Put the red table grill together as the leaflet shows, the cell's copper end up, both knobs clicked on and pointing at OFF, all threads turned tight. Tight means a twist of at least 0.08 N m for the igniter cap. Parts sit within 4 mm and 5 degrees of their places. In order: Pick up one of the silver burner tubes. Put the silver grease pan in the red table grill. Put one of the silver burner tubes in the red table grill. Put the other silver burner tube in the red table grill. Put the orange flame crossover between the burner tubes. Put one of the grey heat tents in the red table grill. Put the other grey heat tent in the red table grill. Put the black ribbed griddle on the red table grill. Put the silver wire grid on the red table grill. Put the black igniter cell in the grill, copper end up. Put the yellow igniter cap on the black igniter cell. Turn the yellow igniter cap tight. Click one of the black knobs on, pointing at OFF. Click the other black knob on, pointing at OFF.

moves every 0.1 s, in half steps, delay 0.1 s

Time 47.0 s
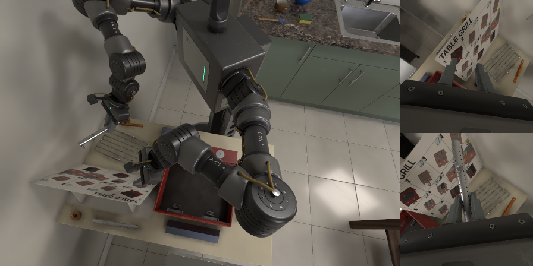C564 R414677331455581463436500577018e416592401 L449673284441579484474500597038e536605257

B535501510
B524500507
B512500503
B504500503
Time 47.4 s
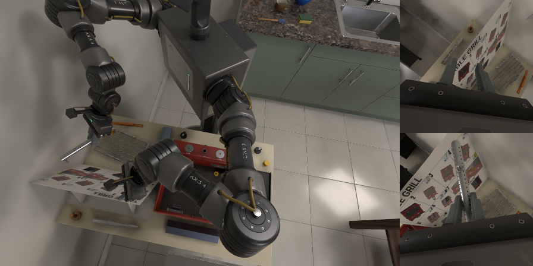C564 R405677321456581462434500575018e407592393 L442673276441579483472500596038e530605251

B500500508
B499500517
B499500526
B500500533
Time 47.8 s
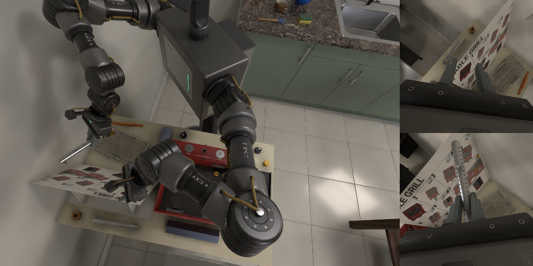C564 R408676319457581460432500573018e408592389 L446672274442579480468500595038e536605252

R502500496 L502500496 B500500539
B500500546
B500500553
B500500560
